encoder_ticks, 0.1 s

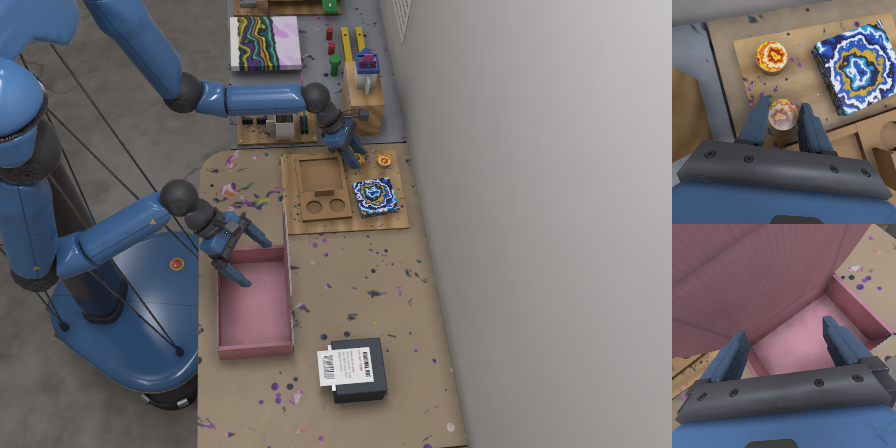R joints -25 -21 136 -29 -81 -141, 418 -175 158, 66 -22 -72, -31 -95 0, 94. L joints 6 13 82 13 -62 157, 639 225 32, 55 -15 -82, -25 -97 0, 38. Torso joints 727. Base. Camera 547 -780 1372, 3 51 -86, 100 6 7
1762,1811,3590,1718,1130,449,94,2111,2197,2977,2195,1340,3836,38,727,0,0,2048

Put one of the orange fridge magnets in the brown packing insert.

1762,1811,3590,1718,1130,449,94,2111,2197,2987,2194,1330,3839,32,727,0,0,2048
